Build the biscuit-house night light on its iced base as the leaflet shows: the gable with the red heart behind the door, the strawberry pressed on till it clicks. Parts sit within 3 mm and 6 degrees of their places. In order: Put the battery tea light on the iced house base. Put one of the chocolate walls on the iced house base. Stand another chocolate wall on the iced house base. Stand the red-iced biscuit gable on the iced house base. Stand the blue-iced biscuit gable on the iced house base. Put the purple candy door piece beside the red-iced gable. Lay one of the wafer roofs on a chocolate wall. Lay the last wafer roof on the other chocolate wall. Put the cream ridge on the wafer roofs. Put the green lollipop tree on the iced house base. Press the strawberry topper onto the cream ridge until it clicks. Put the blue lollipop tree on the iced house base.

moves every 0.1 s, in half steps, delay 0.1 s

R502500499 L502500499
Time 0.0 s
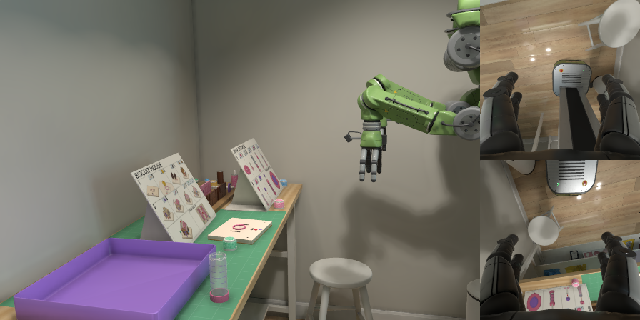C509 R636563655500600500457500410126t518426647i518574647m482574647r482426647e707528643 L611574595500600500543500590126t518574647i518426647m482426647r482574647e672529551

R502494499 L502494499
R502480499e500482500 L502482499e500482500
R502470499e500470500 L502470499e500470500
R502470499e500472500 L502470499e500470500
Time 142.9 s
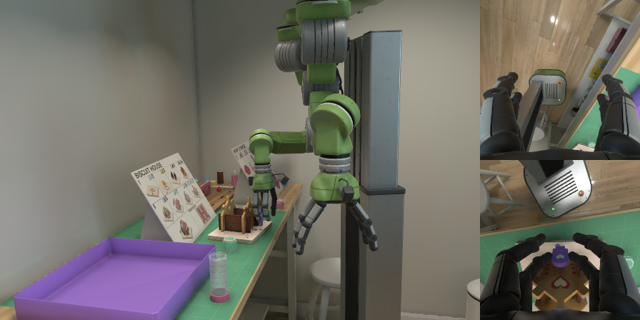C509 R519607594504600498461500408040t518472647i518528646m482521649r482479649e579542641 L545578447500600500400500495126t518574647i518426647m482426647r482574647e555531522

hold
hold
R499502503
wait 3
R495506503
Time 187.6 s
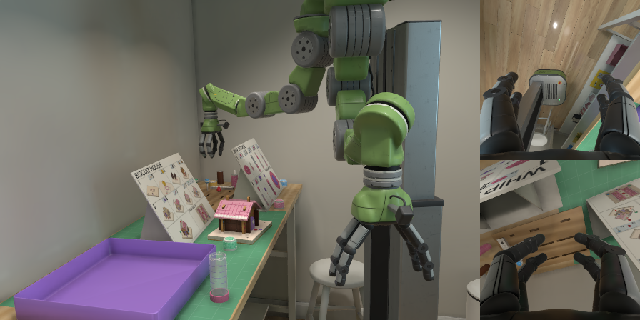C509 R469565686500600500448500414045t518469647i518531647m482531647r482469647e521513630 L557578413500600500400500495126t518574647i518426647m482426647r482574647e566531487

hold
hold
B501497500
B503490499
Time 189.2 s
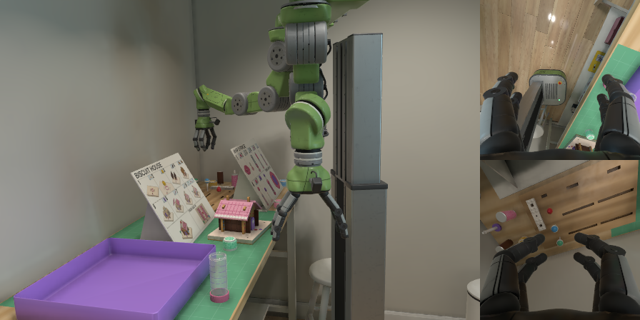C509 R457565743500600500445500416045t518469647i518531647m482531647r482469647e507512682 L535577467500600500400500498126t518574647i518426647m482426647r482574647e548531538

B502492499
hold
hold
hold
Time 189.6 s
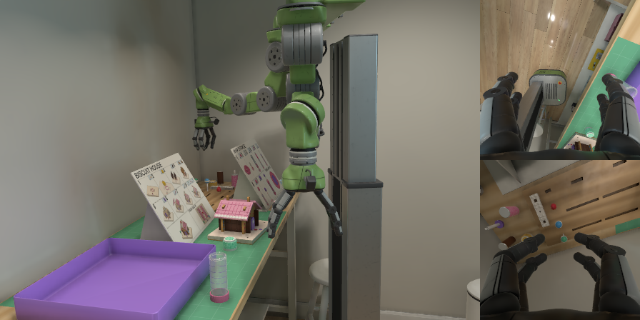C509 R456564746500600500445500416045t518469647i518531647m482531647r482469647e506513688 L534578470500600500400500498126t518574647i518426647m482426647r482574647e546531543

hold
hold
hold
hold
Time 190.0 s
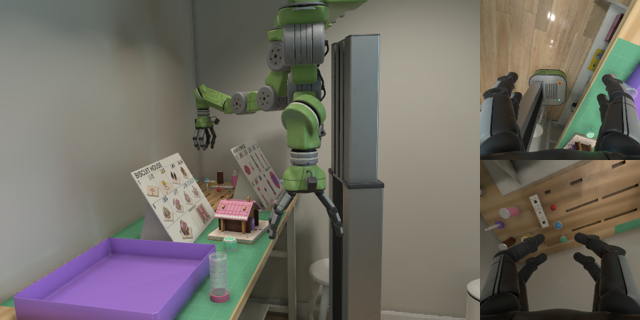C509 R456565746500600500445500416045t518469647i518531647m482531647r482469647e506512688 L534578470500600500400500498126t518574647i518426647m482426647r482574647e546531544

hold
hold
R508506498500498500500
R513520504500496500500
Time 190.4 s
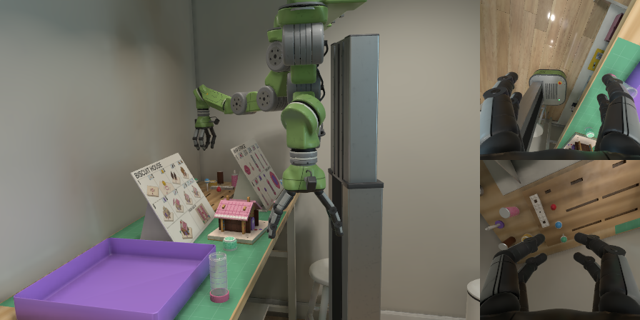C509 R456564746500600500445500416045t518469647i518531647m482531647r482469647e506512688 L534578470500600500400500498126t518574647i518426647m482426647r482574647e546531544

R523540513500492500500
R532558517500486500500
R541572522501484502500
R548582523501482502500
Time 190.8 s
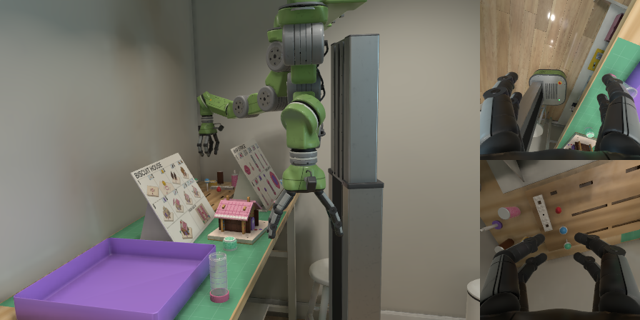C509 R461575749500600499452500412045t518469647i518531647m482531647r482469647e508516689 L533578470500600500400500498126t518574647i518426647m482426647r482574647e546531544

R548586523503480501500
R545584522503482501500
R539578518501484502500
R532568515501484502500
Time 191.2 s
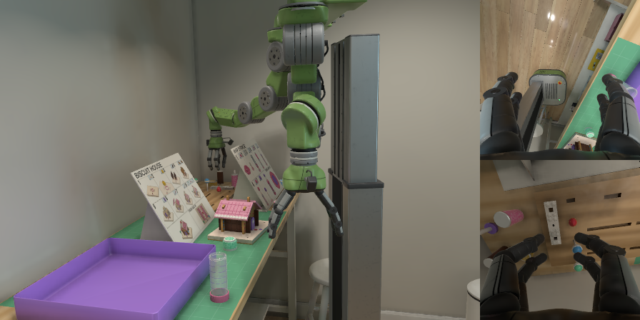C509 R471593754500600500464500407045t518469647i518531647m482531647r482469647e513522690 L534578470500600500400500498126t518574647i518426647m482426647r482574647e546531544

R522550509503488501500
R512530505503494501500
R505512502
hold
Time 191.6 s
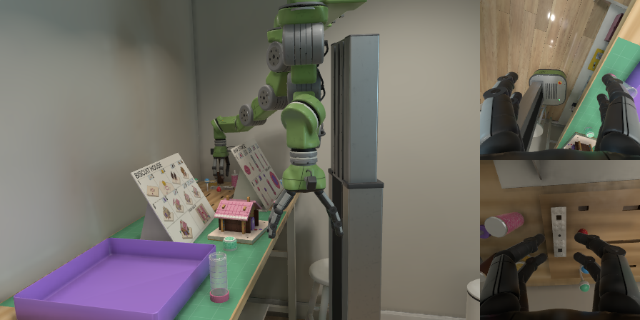C509 R474603756500600500471500404045t518469647i518531647m482531647r482469647e514525692 L534578470500600500400500498126t518574647i518426647m482426647r482574647e546531544

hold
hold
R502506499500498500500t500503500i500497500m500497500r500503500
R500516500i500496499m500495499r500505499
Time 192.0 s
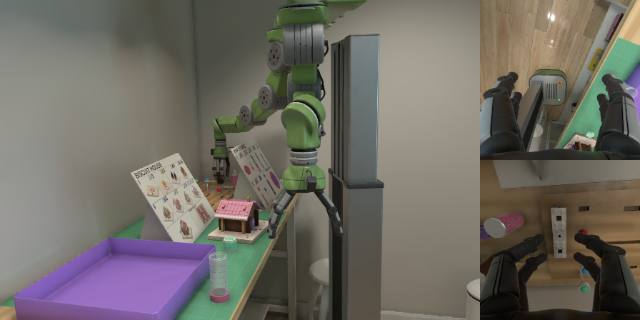C509 R475603756499600500471500404045t518469647i518531647m482531647r482469647e515525692 L534578470500600500400500498126t518574647i518426647m482426647r482574647e546531544

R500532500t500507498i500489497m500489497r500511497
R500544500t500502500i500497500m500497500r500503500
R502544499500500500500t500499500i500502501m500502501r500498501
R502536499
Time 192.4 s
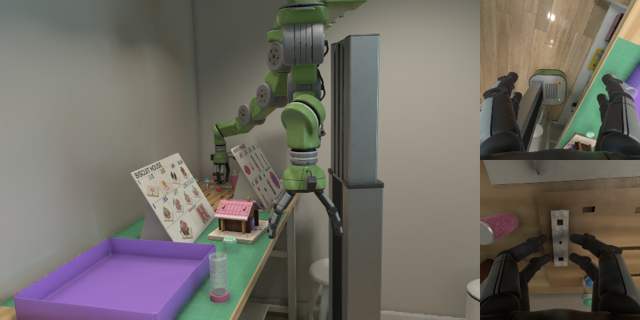C509 R474611757500600500472500404034t518474646i518524645m482524646r482476646e513525694 L534578470500600500400500498126t518574647i518426647m482426647r482574647e546531544

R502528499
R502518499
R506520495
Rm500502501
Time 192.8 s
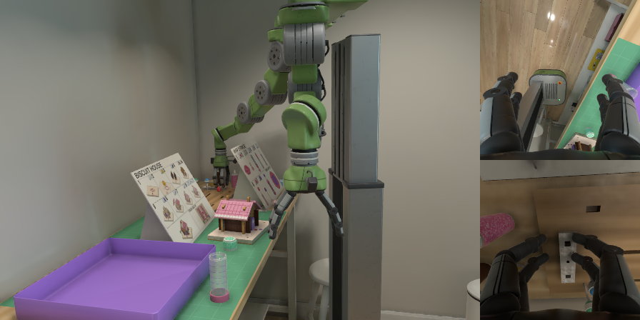C509 R474614757499600500472500404038t518472646i518526645m482526646r482473647e512523697 L534578469500600500400500498126t518574647i518426647m482426647r482574647e546531544

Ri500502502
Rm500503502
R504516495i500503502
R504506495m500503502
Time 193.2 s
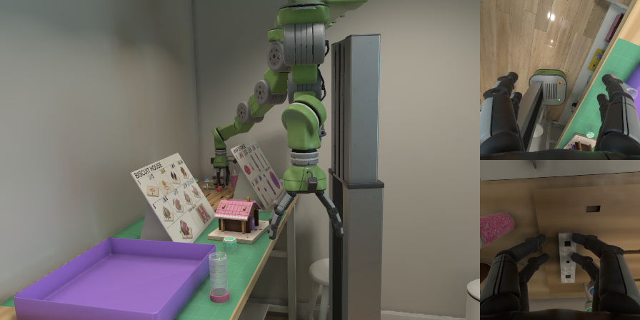C509 R474614757499600499472499404038t518472646i518526645m482526646r482473647e512523697 L534578469500600500400500498126t518574647i518426647m482426647r482574647e546531544

R504492495i500503502
R504468495i500503502m500504502
R501442497i500501501m500502501
R498432496502498499500i500499499m500499499
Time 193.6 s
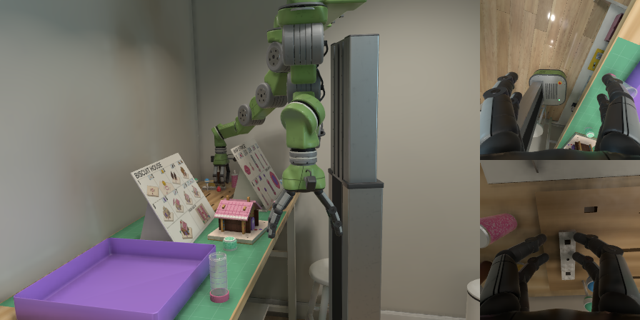C509 R474610757500600500472500404041t518472646i518529648m482529648r482473647e513525694 L533578470500600500400500498126t518574647i518426647m482426647r482574647e546531544

R490438494i500498499
R467460492500498500500
R447486494
R455506496498498501500
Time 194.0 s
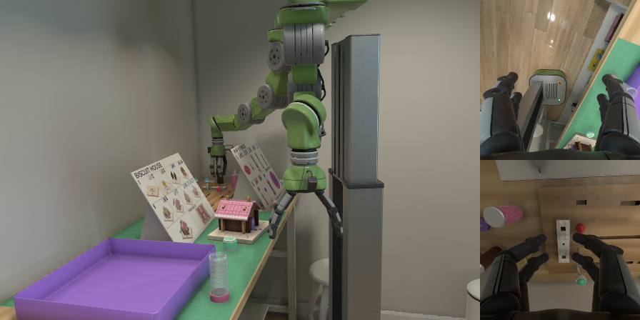C509 R469600756500600501473500404040t518472646i518528647m482528647r482473647e513524692 L534578469500600500400500498126t518574647i518426647m482426647r482574647e546531544

R478518496
R494514497
hold
hold
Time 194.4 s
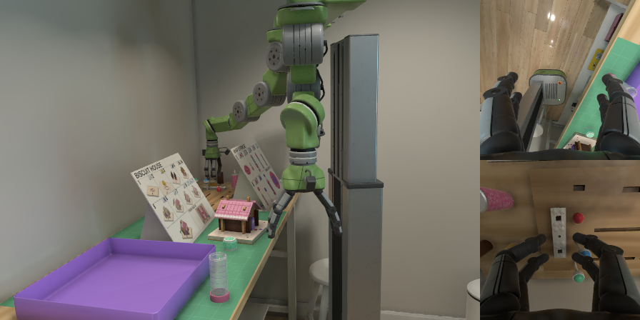C509 R464603756500600500474499404040t518472646i518528647m482528647r482473647e508521695 L533578470500600500400500498126t518574647i518426647m482426647r482574647e546531544

hold
R502496499502496499500
R500494500502490499500
R501488497500482500500
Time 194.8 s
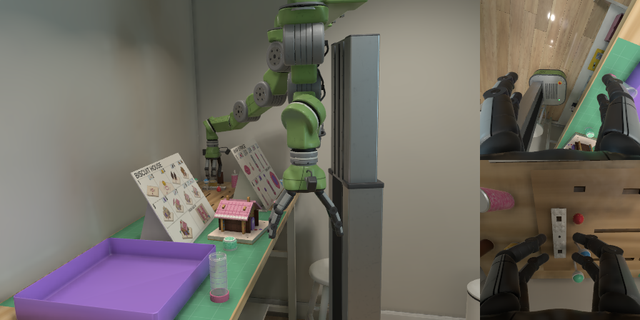C509 R465603755500600500476500403040t518472646i518528647m482528647r482473647e508521694 L534578470500600500400500498126t518574647i518426647m482426647r482574647e546531544

R500484496500474500500
R500480496500468500500
R499478494500466500500
R501480493500464500500
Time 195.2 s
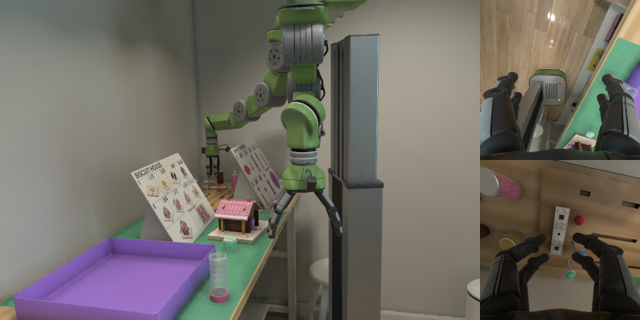C509 R464600755500600500495500400040t518472646i518528647m482528647r482473647e508521694 L534578470500600500400500498126t518574647i518426647m482426647r482574647e546531544

R499478494500464500500
R499478494500464500500
R499478494500464500500
R499480494500464500500
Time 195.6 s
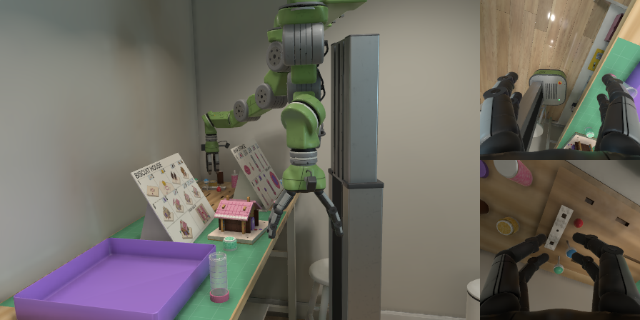C509 R464595754500600500522500402040t518472646i518528647m482528647r482473647e509520692 L534578470500600500400500498126t518574647i518426647m482426647r482574647e546531544

R499480494500464500500
R500480496500468500500
R500482496500472500500
R500486496500480500500
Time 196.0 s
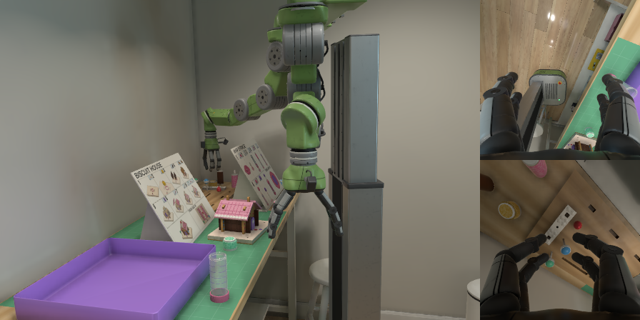C509 R463592753500600500546500411040t518472646i518528647m482528647r482473647e509519691 L534578470500600500400500498126t518574647i518426647m482426647r482574647e546531544

R501492497500486500500e500488500
hold
R502498499
hold
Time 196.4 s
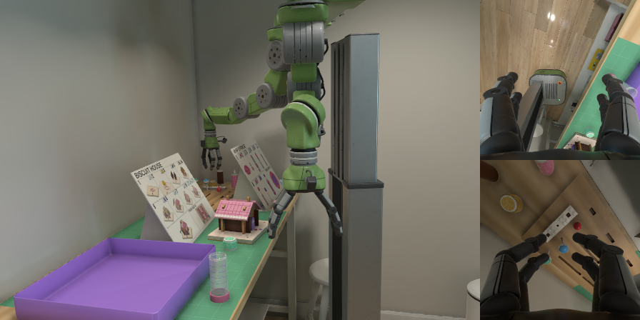C509 R463590753500600500553500415040t518472646i518528647m482528647r482473647e509517691 L534578470500600500400500498126t518574647i518426647m482426647r482574647e546530544

hold
B501500499
B506497490
B514494478
B517493473
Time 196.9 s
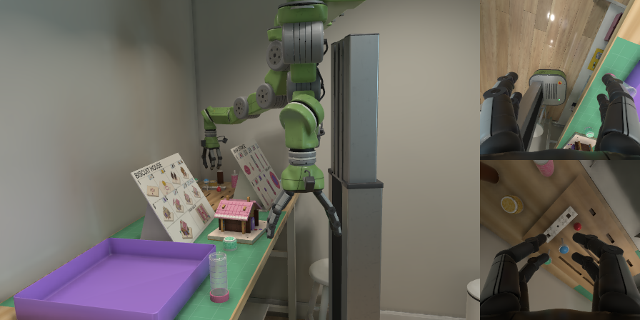C509 R464590754500600500552500415040t518472646i518528647m482528647r482473647e509517693 L531578470500600500400500500126t518574647i518426647m482426647r482574647e544530544

B512495481
hold
hold
hold
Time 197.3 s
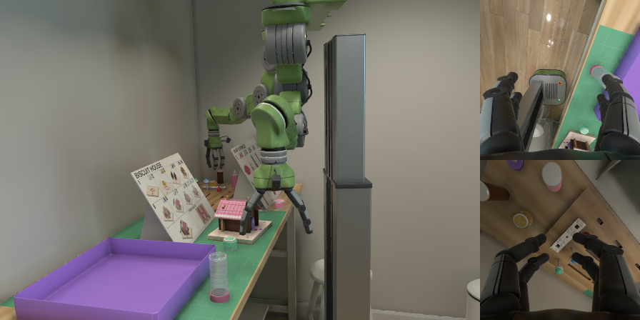C509 R466592763500600500547500412040t518472646i518528647m482528647r482473647e509517698 L517578476501600500400501505126t518574647i518426647m482426647r482574647e537530548

hold
hold
hold
hold
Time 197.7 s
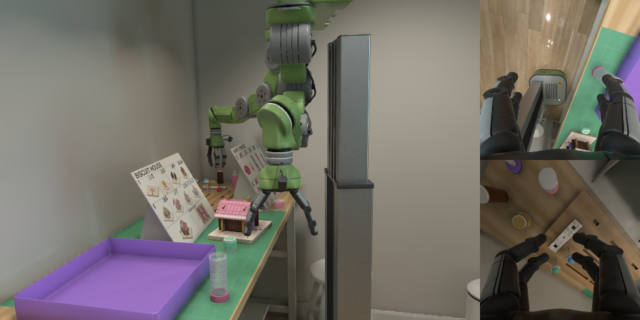C509 R469590761499600500547501412040t518472646i518528647m482528647r482473647e509517697 L521578474500600500400499505126t518574647i518426647m482426647r482574647e537530548

hold
hold
hold
R505500497 L505506497
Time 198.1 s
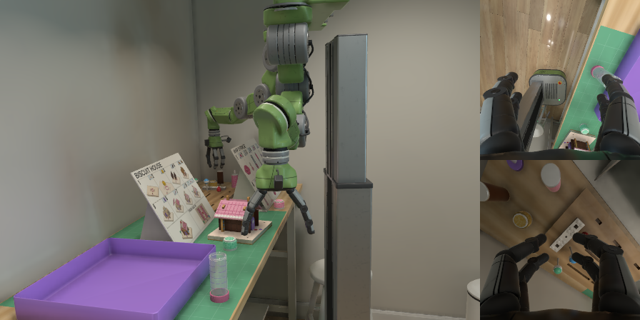C509 R467591762500600500547500412040t518472646i518528647m482528647r482473647e509517698 L519578475500600500400500505126t518574647i518426647m482426647r482574647e537530548

R503514498e498516501 L502518496e500518500
R499530498e500532500 L501532497e500532500
R499538498e500540500 L500538500e500540500
R500530500e500536500 L500532500e500534500
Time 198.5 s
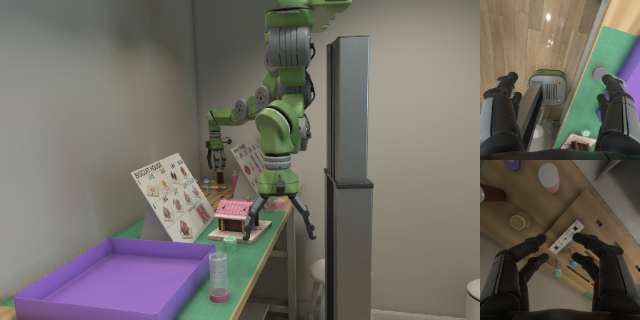C509 R468594762500600500547500412040t518472646i518528647m482528647r482473647e509521698 L520582474500600500400500505126t518574647i518426647m482426647r482574647e537534548

R502518499 L502518499e500520500
L503506498
R503496498
hold
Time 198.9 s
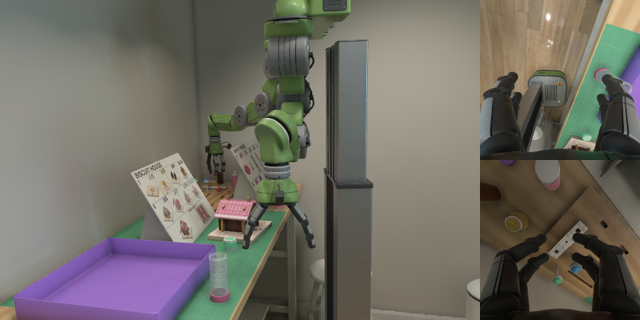C509 R467599762500600500547500412040t518472646i518528647m482528647r482473647e509526698 L519586475500600500400500505126t518574647i518426647m482426647r482574647e537539548

hold
R501498497500496500500t500499501i500502500m500502500r500498500
R500498496500490500500t500493501i500507500m500507500r500492500
R499500494500482500500t500488500i500513500m500512500r500487500
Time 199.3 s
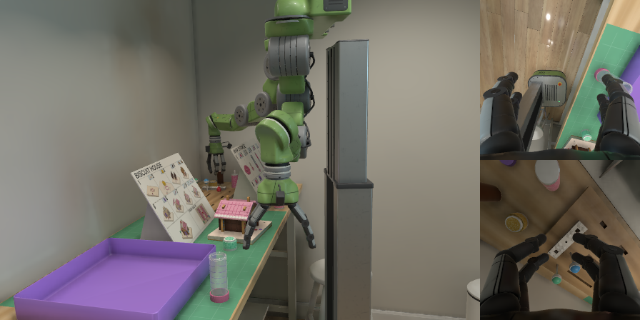C509 R468598762500600500548500412040t518472646i518528647m482528647r482472647e509526698 L519586475500600500400500505126t518574647i518426647m482426647r482574647e537538548

R499502494500476500500t500484500i500516500m500516500r500483500
R499502494500470500500t500483500i500518500m500518500r500482500
R498502492500466500500t500482500i500518500m500519500r500482500
R498502492500464500500t500482500i500518500m500519500r500482500
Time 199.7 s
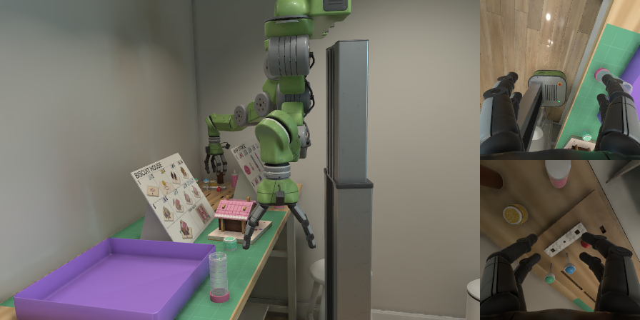C509 R467599761500600500562500422074t518455647i518544647m482544647r482455647e509525697 L519586475500600500400500505126t518574647i518426647m482426647r482574647e537538548

R499504494500464500500t500484500i500518500m500518500r500482500
R500504496501464502500t500485500i500518499m500518499r500482499
R500506496501464502500t500491500
R500506496500464500500t500492499
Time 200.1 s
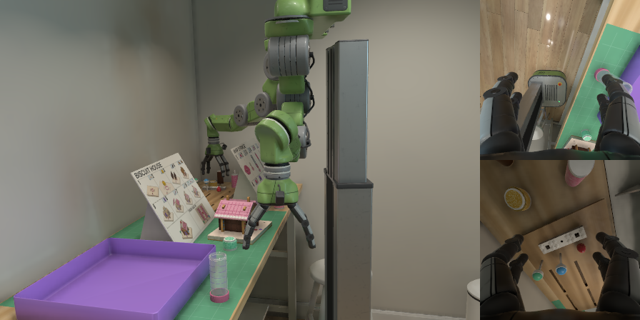C509 R466600760500600500581500441119t518433647i518568647m482568647r482432647e509525697 L519586475500600500400500505126t518574647i518426647m482426647r482574647e537538548

R501506497500464500500t500496499
R501506497500468500500t500499499
R501506497500472500500t500501500
R501502497500480500500
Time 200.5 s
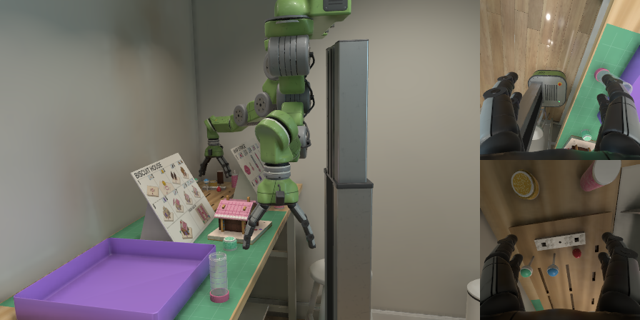C509 R466602760500600500593500464126t518426646i518574646m482574646r482426646e508525697 L519586475500600500400500505126t518574647i518426647m482426647r482574647e537538548

R503502498500488500500
R503500498501494502500
hold
hold
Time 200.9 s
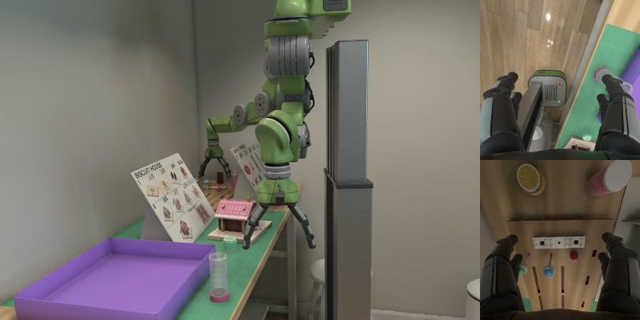C509 R466603760500600500597500475126t518426646i518574646m482574646r482426646e508525697 L519586475500600500400500505126t518574647i518426647m482426647r482574647e537538548

hold
R498504501
R498516501
R498532501499500498500
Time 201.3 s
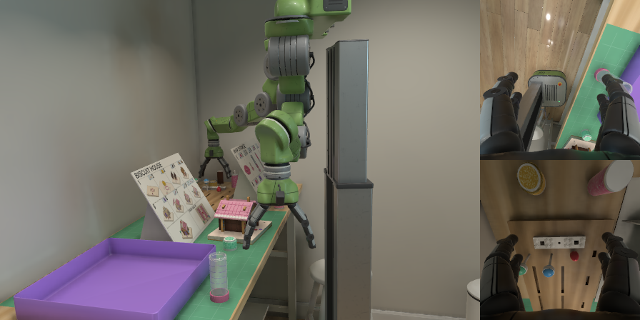C509 R466604760500600500597500475126t518426646i518574646m482574646r482426646e508525697 L519586475500600500400500505126t518574647i518426647m482426647r482574647e537538548

R500544500
R500542500
R502538499
R502526499
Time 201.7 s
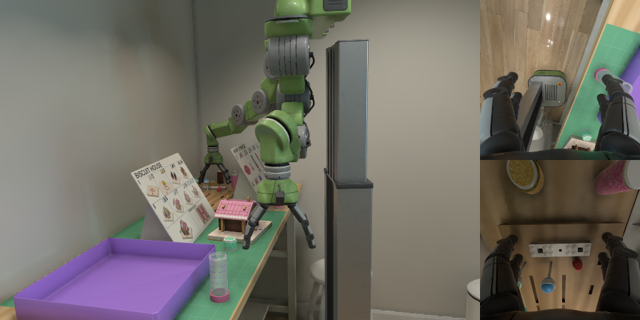C509 R465612760501600499597499475126t518426646i518574646m482574646r482426646e506525700 L519586475500600500400500505126t518574647i518426647m482426647r482574647e537538548

R502518499
R501508497
hold
hold
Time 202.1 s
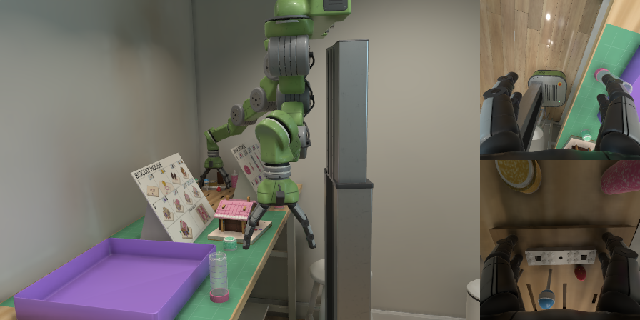C509 R465617760501600499597499475126t518426646i518574646m482574646r482426646e505525701 L520586475500600500400500505126t518574647i518426647m482426647r482574647e537538548

hold
Rm500497500r500504500
Rm500493502r500507502
Rm500493502r500507502
Rm500493501r500508501
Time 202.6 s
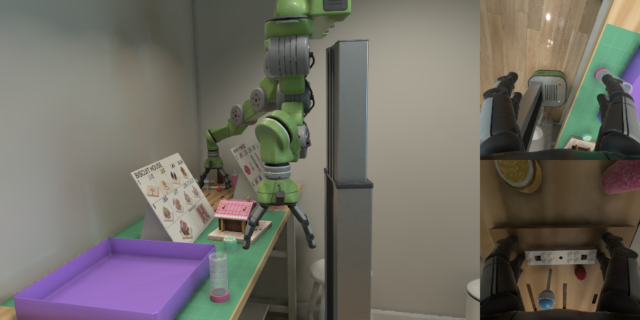C509 R465617760500600500597499475126t518426646i518574646m482570647r482431647e505525701 L519586475500600500400500505126t518574647i518426647m482426647r482574647e537538548

Rm500494501r500506501
Rm500494501r500506501
Rm500491501r500509501
Rm500490502r500510502
Rr500510502
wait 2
R502484499
R502468499502502499500
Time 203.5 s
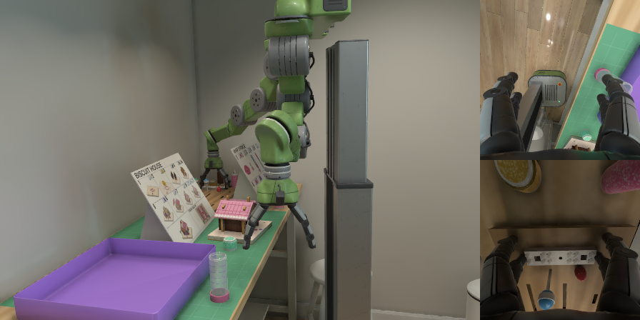C509 R465617760500600500597499475126t518427646i518574646m482566647r482435647e505525701 L519586475500600500400500505126t518574647i518426647m482426647r482574647e537538548

R501442497506506499500
R502420492508512498500
R502402485510514497500
R503394477511516496500
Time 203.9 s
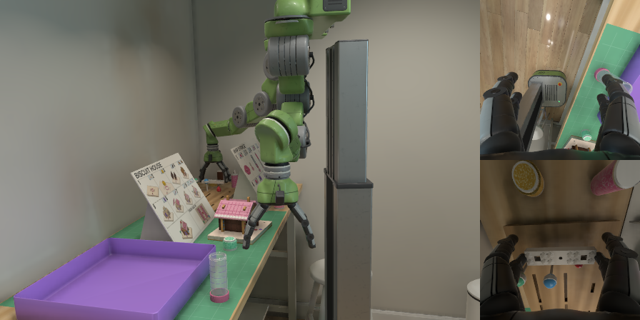C509 R465606760501600503595500470126t518426646i518574646m482566647r482435647e508527696 L519586475500600500400500505126t518574647i518426647m482426647r482574647e537538548

R501404460513514494500
R499420440513512494500
R497442418513508494500
R494458401515506493500
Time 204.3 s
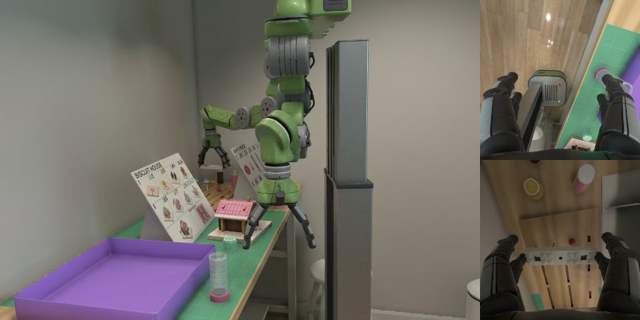C509 R465586752504599513592501461126t518426646i518574646m482566647r482435647e511528684 L520586475500600500400500505126t518574647i518426647m482426647r482574647e537538548

R489474392515506493500
R487482389515506493500e521504427 Le500502500
R486488387515506493500
R484490388515504493500
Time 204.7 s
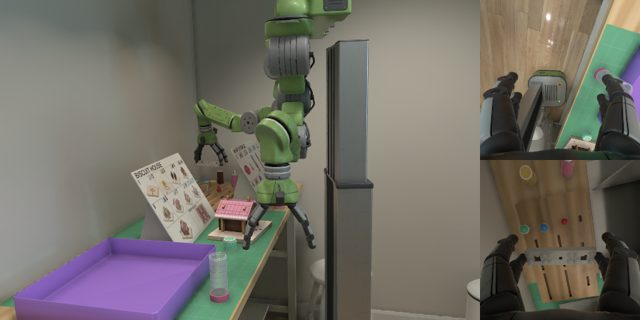C509 R463580731509597525590503457126t518426646i518574646m482566647r482435647e516531667 L519586475500600500400500505126t518574647i518426647m482426647r482574647e537539548

R488492388514504496500
R492492390515504498500
R498492389515506498500
R503492389516506500500
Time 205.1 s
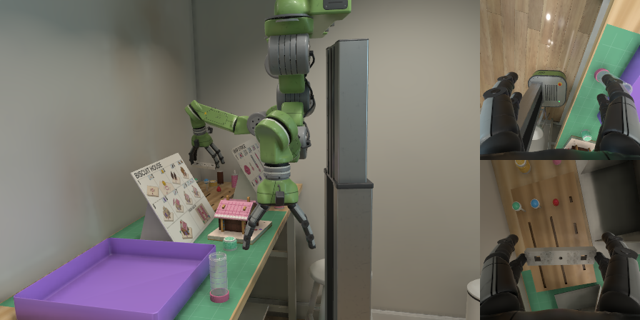C509 R460577707512593536589506455126t518426646i518574646m482566647r482435647e522532655 L519586475500600500400500505126t518574647i518426647m482426647r482574647e537539548

R510494389515506502500
R517494389512504504500
R526496393505502504500
R533500396498502504500
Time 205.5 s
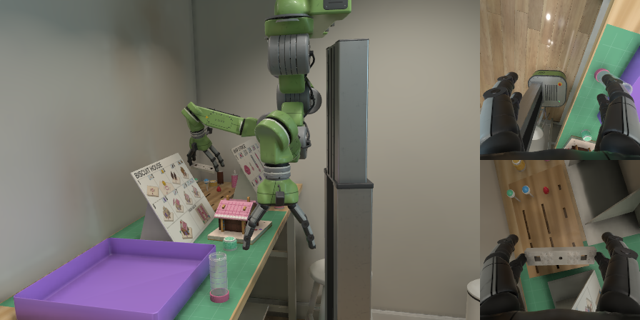C509 R461575684511588546587513453126t518426646i518574646m482566647r482435647e530533647 L519586474500600500400500505126t518574647i518426647m482426647r482574647e537539548

R540500399490500503500
R545502400488498503500
R549504403483496503500
R552504403480496502500
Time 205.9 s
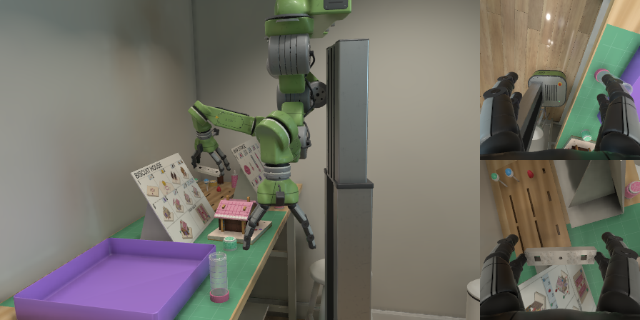C509 R469575662508590543587515453126t518426646i518574646m482566647r482435647e539532646 L520586474500600500400500505126t518574647i518426647m482426647r482574647e537539548

R554506404478496502500
R555506406476494503500
R555508406476494503500
R556510408476494503500
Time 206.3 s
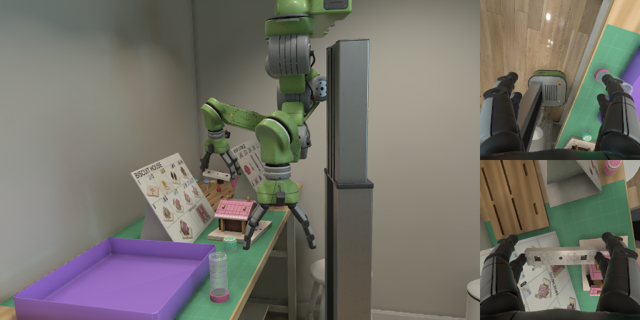C509 R480576641503595529588511454126t518426646i518574646m482566647r482435647e549532648 L520586474500600500400500505126t518574647i518426647m482426647r482574647e537539548

R556514408475492501500
R553518410475492501500
R547524415475492501500
R542526426477494497500
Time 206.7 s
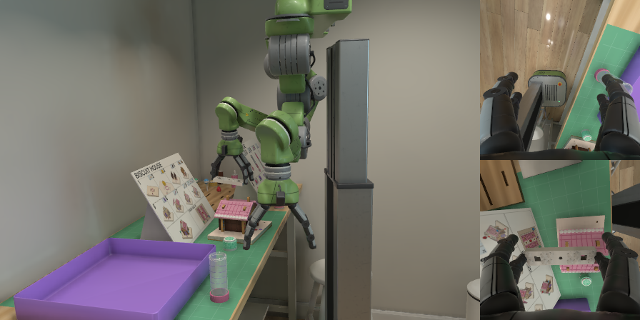C509 R491579621499599514590506458126t518426646i518574646m482566647r482435647e553537653 L520586474500600500400500505126t518574647i518426647m482426647r482574647e537539548

R529524447484494496500
R517518466489496497500
R508510486
R502504496
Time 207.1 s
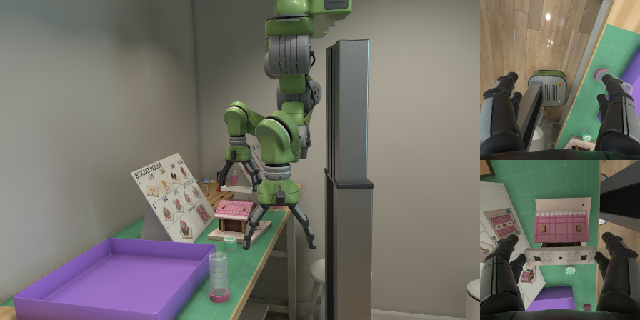C509 R497584608500600502592501461126t518426646i518574646m482566647r482435647e553544655 L520586474500600500400500505126t518574647i518426647m482426647r482574647e537539548

R501502502497500499500
hold
hold
hold
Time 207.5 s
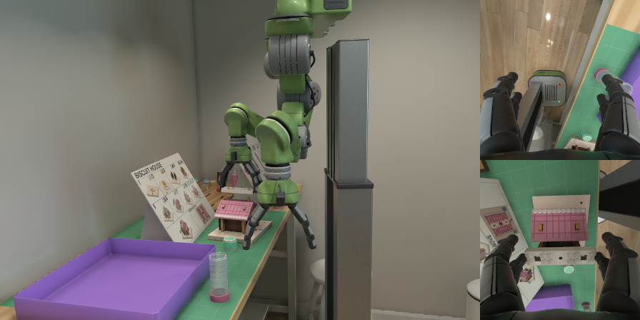C509 R498584608500600501592500461126t518426646i518574646m482566647r482435647e553545655 L520586474500600500400500505126t518574647i518426647m482426647r482574647e537539548

hold
hold
R499500503
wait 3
R499508503
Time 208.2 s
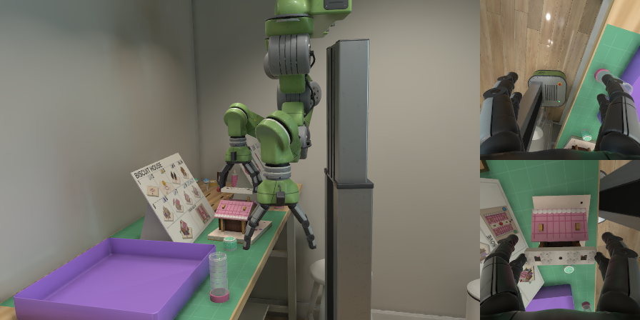C509 R497584608500600500592500461126t518426646i518574646m482566647r482435647e553545655 L520586474500600500400500505126t518574647i518426647m482426647r482574647e537539548

R499518503
R499522503
R499520503
R499518503
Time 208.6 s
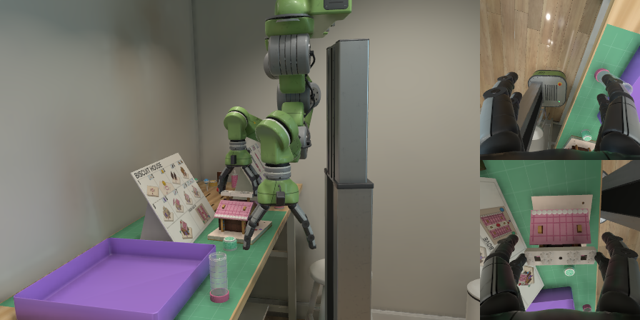C509 R497588608500600500592500461126t518426646i518574646m482566647r482435647e554546655 L520586474500600500400500505126t518574647i518426647m482426647r482574647e537539548

R503516501
R501514502
R500512500
R500506500
